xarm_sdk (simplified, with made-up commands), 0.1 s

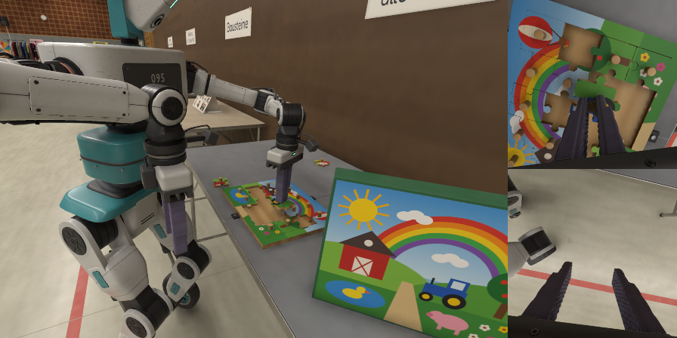R 354 -223 128, 0 0 -100, 79 -62 0, 58. L 476 123 68, -1 1 -100, -28 -96 -1, 12. Base. Camera 639 -542 458, -33 85 -40, 92 38 4
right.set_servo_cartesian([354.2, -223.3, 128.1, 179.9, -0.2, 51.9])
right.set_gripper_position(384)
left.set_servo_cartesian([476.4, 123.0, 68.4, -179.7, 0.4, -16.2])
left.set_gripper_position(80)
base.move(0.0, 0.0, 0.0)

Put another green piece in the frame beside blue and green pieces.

right.set_servo_cartesian([353.9, -223.1, 128.2, 180.0, -0.3, 51.9])
left.set_servo_cartesian([474.5, 108.3, 59.3, -179.9, 0.4, -20.2])
left.set_gripper_position(2)
base.move(0.1, 0.0, 0.0)
